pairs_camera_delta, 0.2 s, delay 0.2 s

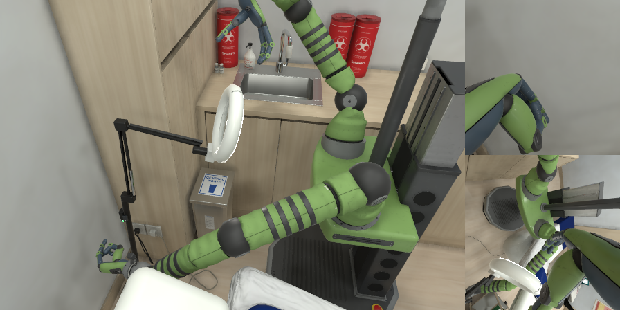R 23 -309 956, -35 93 -6, 89 35 29, 118, tips 15 -28 141, 23 111 144, 6 111 144. L -466 322 1202, -46 -54 70, 86 -45 22, 0, tips 22 -48 91, 15 -41 144, 7 -34 81. Camera 1721, 0 -77 -64

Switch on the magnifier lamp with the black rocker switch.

done
